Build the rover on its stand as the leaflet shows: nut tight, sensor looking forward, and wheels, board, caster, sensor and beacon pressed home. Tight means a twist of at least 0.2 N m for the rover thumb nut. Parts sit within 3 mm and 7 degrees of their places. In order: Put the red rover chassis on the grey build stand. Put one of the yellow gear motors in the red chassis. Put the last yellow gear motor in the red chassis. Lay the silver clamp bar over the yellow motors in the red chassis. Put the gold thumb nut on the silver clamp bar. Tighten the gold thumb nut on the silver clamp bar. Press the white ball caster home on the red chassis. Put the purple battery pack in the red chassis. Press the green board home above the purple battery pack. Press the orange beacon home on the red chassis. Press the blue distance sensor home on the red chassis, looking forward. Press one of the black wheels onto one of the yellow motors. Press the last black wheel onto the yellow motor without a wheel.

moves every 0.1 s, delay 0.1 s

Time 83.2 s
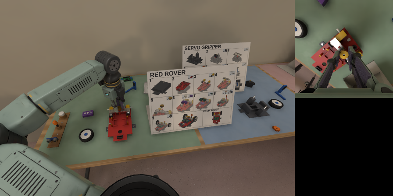C545 R462622356500600500568500573023e412571282 E492545

R501502499500562500500e499511501
R501502499499561500500
R501502499499562500500
R501502499499560500500
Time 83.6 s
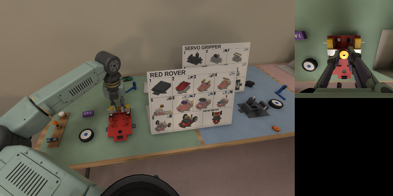C545 R462622356499600500600501491023e412574282 E492545

R501502499499560500500e500492499
R500502499499561500500
R500502499499561500500
R500502499499560500500
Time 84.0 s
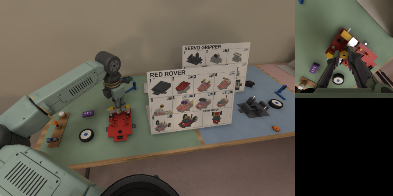C545 R462622356500600500555500417023e412573282 E492545

R500502499499560500500
R500502499499562500500
R500501499500562500500
R500501499500560500500e500491498
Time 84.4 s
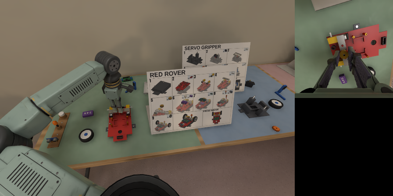C545 R462622356500600500470500405023e412575282 E492545

R500501499499561500500
R500501499500562500500
R500501500500560500500
R500501500500560501500
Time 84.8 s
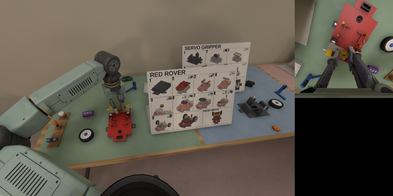C545 R462622356500600500406500465023e412574282 E492545

R500501500500560500500
R500501500500557500500
R500501500500537500500
hold
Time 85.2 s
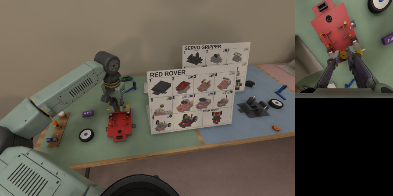C545 R462622356500600500411500545023e412576282 E492545

hold
R500501500500500500500
hold
R500501500500500500514
R500501500500500500509
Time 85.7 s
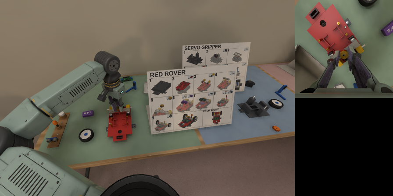C545 R462622356500600500413500550023e412576282 E492545

hold
R500500500
R500500500500495500500
R500500500500475500500
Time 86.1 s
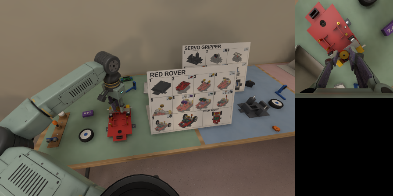C545 R462622356500600500413500549032e412576282 E492545

R500500500500454500500
R500500500500445500500
R500500500500442500500
R500499500500442500500
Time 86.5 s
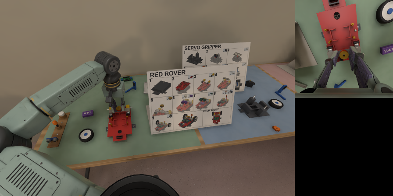C545 R462622356500600500401500485032e412573281 E492545

R500499500500441500500
R500500500500441500500
R500500500500441500500e500496500
R500500500500441500500
